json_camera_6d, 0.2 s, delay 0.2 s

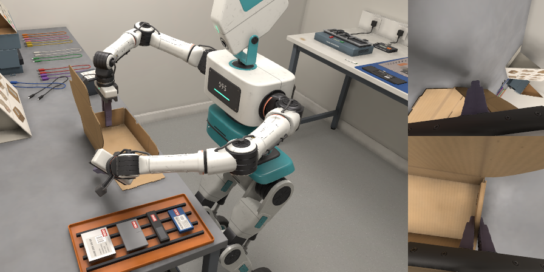R -384 -56 1525, -8 84 53, -51 -49 70, 9. L -340 105 1228, -54 10 83, -73 -56 -41, 0. Base. Camera 1708, 8 -84 -54
{"right": {"position": [-0.384, -0.056, 1.525], "rotation": [-0.854, 0.220, -0.471, -0.514, -0.494, 0.701], "gripper": 0.009}, "left": {"position": [-0.340, 0.105, 1.228], "rotation": [-0.422, 0.825, -0.376, -0.725, -0.556, -0.406], "gripper": 0.000}, "base": [0.000, 0.000, 0.000]}

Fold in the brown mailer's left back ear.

{"right": {"position": [-0.384, -0.056, 1.526], "rotation": [-0.854, 0.221, -0.470, -0.514, -0.492, 0.703], "gripper": 0.000}, "left": {"position": [-0.313, 0.100, 1.268], "rotation": [-0.519, 0.685, -0.511, -0.636, -0.709, -0.305], "gripper": 0.000}, "base": [0.000, 0.000, 0.000]}
